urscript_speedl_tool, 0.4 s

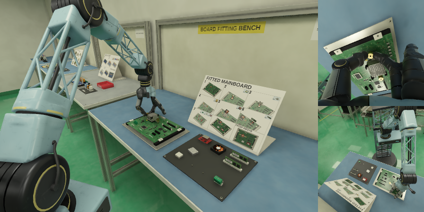R -94 474 967, 0 100 1, 96 0 27, 10, tips 0 -19 175, 30 102 174, 0 14 177, -30 100 175. Base. Camera 527, -2 41 91, 100 5 0

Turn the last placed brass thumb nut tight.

speedl(in_tool([-0.001, 0.000, 0.000, 0.01, -0.02, 0.01]), a=5)
rq_move(237)
set_thumb([0.000, -0.078, 0.039])
set_index([0.000, -0.016, 0.010])
set_middle([0.000, 0.107, 0.066])
set_ring([0.000, 0.000, 0.000])
set_base([0.000, 0.000, 0.000])
